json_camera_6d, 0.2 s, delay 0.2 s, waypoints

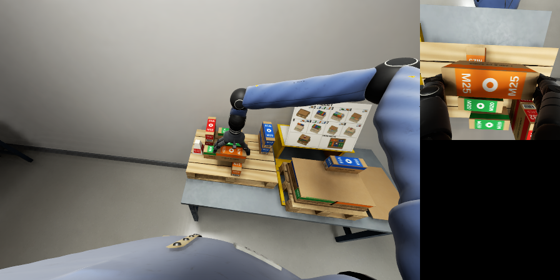R 127 67 879, 0 64 77, -99 -11 10, 152, tips 0 -99 172, 15 99 173, -15 99 173. Base. Camera 993, 0 -64 -77
{"arm": {"position": [0.127, 0.067, 0.879], "rotation": [-0.150, 0.764, -0.628, -0.989, -0.113, 0.099], "gripper": 0.152, "thumb": [0.000, -0.099, 0.172], "index": [0.015, 0.099, 0.173], "middle": [-0.015, 0.099, 0.173]}, "base": [0.000, 0.000, 0.000]}

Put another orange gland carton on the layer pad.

{"arm": {"position": [0.227, 0.062, 0.857], "rotation": [-0.162, 0.760, -0.629, -0.987, -0.122, 0.106], "gripper": 0.152, "thumb": [0.000, -0.084, 0.179], "index": [0.015, 0.086, 0.178], "middle": [-0.015, 0.087, 0.178]}, "base": [0.000, 0.001, 0.000]}
